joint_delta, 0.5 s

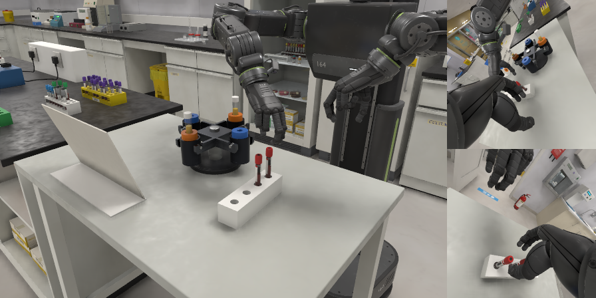R joints 97 9 -102 72 111 -46 -18, 556 109 949, 0 0 -100, 26 97 0, 39, tips 13 13 105, 20 65 105, 5 65 105, -9 34 56, -18 33 50. L joints 113 76 -109 126 99 -53 -3, 434 218 992, 0 0 -100, -62 78 0, 39, tips 12 -13 104, 20 -65 105, 5 -65 105, -8 -33 56, -18 -33 50. Torso joints 673. Base. Camera 1102 586 1241, -59 -69 -41, -75 66 -1

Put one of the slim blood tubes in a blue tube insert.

R466496489496477526497482t500508500i500490500m500490500r500500499l500500500 L500500500500500500500499t500500500r500500500l500500500 B500500500
